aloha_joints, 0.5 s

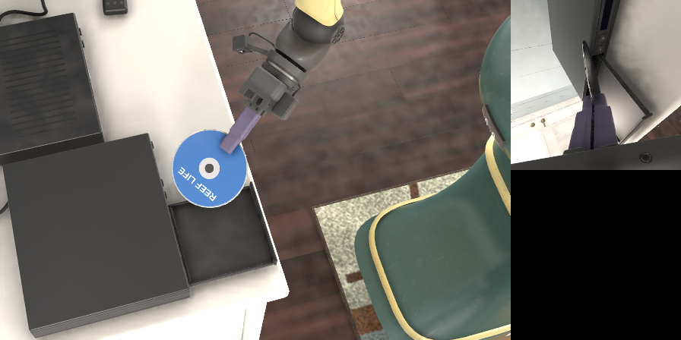R joints 35 66 -1 122 115 64 78, 519 -107 99, 73 47 -50, -37 -34 -86, 1. Torso joints 774. Camera 687 421 1096, -17 -42 -89, -96 28 5
[0.604, 1.151, -0.021, 2.125, 2.010, 1.122, 1.355, 0.01, 0.774]

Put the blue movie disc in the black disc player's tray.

[0.395, 1.011, -0.020, 2.064, 1.801, 0.849, 1.645, 0.00, 0.773]
